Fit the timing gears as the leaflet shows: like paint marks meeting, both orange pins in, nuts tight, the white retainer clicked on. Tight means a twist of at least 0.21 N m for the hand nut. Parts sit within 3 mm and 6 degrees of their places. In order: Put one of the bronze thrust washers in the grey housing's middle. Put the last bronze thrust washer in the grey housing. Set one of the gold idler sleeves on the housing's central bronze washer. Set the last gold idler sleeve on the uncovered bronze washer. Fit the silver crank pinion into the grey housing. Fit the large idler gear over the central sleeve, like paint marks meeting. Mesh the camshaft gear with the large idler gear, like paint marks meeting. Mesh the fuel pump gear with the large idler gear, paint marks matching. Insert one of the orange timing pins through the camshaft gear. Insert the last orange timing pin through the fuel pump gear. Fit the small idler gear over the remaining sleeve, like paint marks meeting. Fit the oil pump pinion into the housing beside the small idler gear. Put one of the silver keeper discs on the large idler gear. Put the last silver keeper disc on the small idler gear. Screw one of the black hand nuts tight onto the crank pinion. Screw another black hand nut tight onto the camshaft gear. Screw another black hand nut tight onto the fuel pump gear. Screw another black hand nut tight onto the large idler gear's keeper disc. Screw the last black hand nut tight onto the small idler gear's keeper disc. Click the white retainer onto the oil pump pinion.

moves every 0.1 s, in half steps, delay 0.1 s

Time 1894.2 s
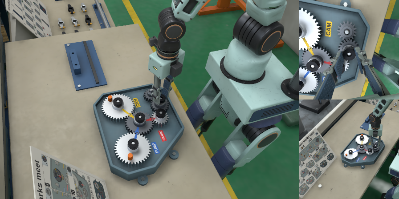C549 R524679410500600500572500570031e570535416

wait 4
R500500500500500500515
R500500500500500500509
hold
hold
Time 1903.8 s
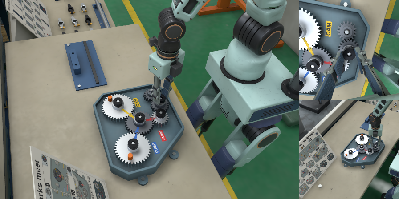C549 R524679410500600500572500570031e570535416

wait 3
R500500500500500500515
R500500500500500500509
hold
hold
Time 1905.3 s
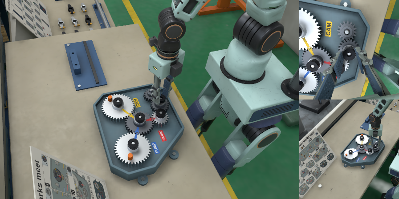C549 R524679410500600500572500570032e570535416

hold
hold
hold
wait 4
R500500500500500500515
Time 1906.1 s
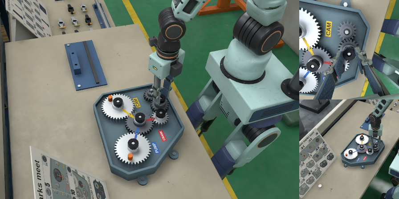C549 R524679410500600500572500570031e570535416

R500500500500500500509
hold
hold
hold
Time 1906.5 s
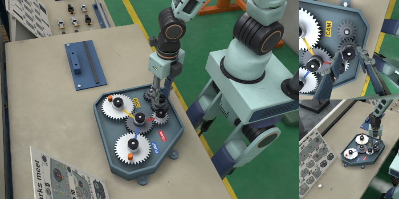C549 R524679410500600500572500570040e570535416

hold
hold
hold
R500500500500500500478
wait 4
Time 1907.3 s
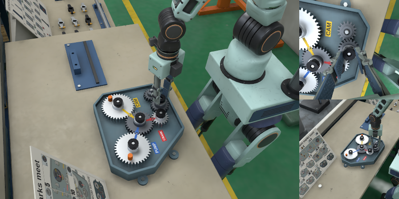C549 R524679410500600500572500570032e570535416

hold
hold
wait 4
R500500500500500500514
R500500500500500500509
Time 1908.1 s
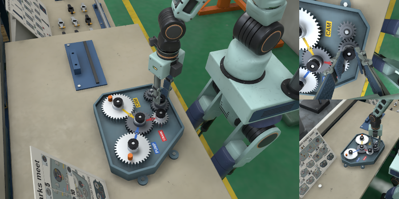C549 R524679410500600500572500570031e570535416

hold
hold
hold
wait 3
R500500500500500500478
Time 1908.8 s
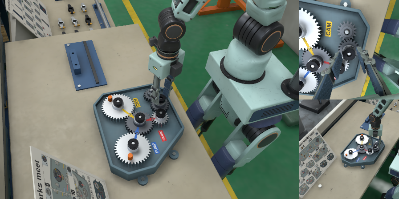C549 R524679410500600500572500570040e570535416

hold
hold
hold
hold
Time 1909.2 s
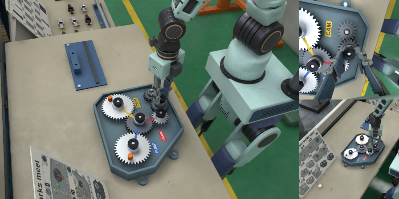C549 R524679410500600500572500570032e570535417

hold
hold
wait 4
R500500500500500500514
R500500500500500500509
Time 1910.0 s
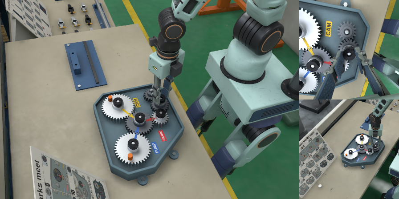C549 R524679410500600500572500570031e570535416

hold
hold
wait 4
R500500500500500500478
hold
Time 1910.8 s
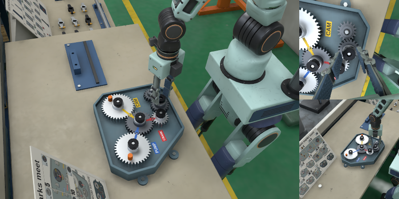C549 R524679410500600500572500570041e570535416

hold
hold
hold
hold
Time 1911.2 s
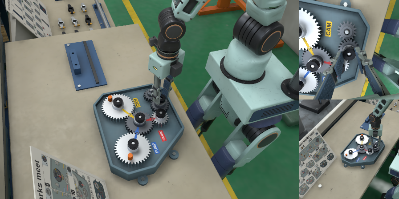C549 R524679410500600500572500570032e570535416

hold
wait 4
R500500500500500500515
R500500500500500500509
hold
